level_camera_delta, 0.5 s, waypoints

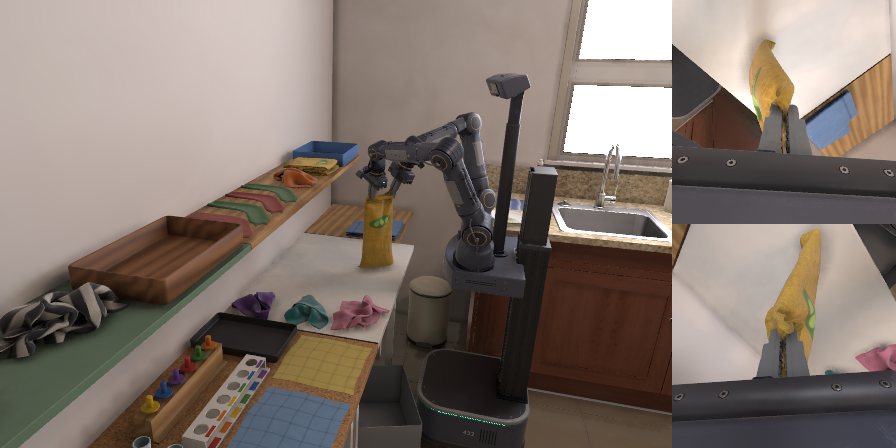R 249 563 2040, -35 92 17, 55 35 -75, 4. L 155 562 1970, -7 92 38, -56 -36 75, 4. Base. Camera 1670, 0 33 94, 100 -1 0

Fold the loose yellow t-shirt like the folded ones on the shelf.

R476451537510467510499 L498452514510468510502 B500500500
